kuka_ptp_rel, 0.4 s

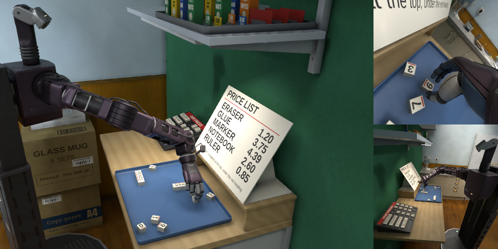R joints 78 75 -112 71 61 -72 121, 369 -601 39, 0 1 -100, -34 -94 -1, 27, tips 13 19 104, 20 59 105, 5 59 105, -9 33 55, -18 33 50. Torso joints 698. Base. Camera -322 -1334 758, 60 69 -40, 75 -66 1

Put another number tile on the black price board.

PTP_REL {A1 -2.22, A2 -1.45, A3 -0.16, A4 -1.99, A5 0.54, A6 2.08, A7 0.71}
GRIP(16.7)
SET_thumb({thumb_x -0.1, thumb_y 4.1, thumb_z 0.0})
SET_index({index_x -0.2, index_y -6.4, index_z -0.1})
SET_middle({middle_x 0.0, middle_y -5.0, middle_z 0.0})
